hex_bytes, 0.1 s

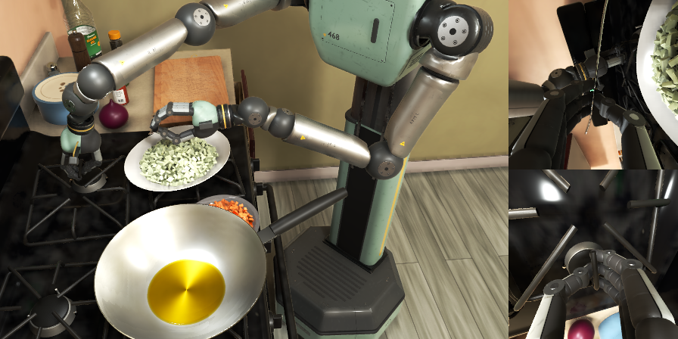R -458 783 890, -26 96 6, -96 -25 -15, 0, tips 0 -4 142, 23 4 145, 0 7 147, -23 3 144. L -241 655 902, -99 6 -14, 10 95 -28, 0, tips 0 8 144, 23 -6 146, 0 -6 146, -23 -7 146. Camera 840, -1 66 75, 100 1 0

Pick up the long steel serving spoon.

79E7EA8137FF804817FFF800800800800800800800800800800800800800800800800800800FFF800800800800800800800800800800800800
